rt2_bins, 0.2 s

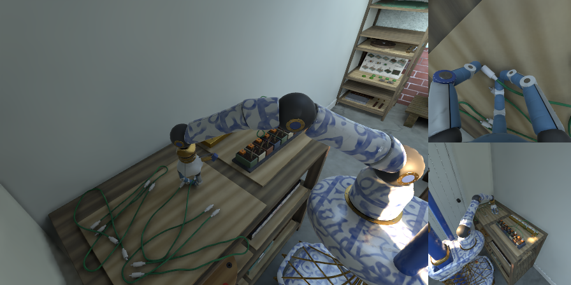R 578 301 872, 7 -15 -99, -44 88 -16, 26, tips 0 -45 147, 8 5 147, -7 4 147. Base. Camera 96 661 1537, 55 -55 -63, -72 -69 -3

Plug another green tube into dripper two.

0 128 129 129 79 104 131 211 128 128 128 128 128 128 128 128 128 128 128 128
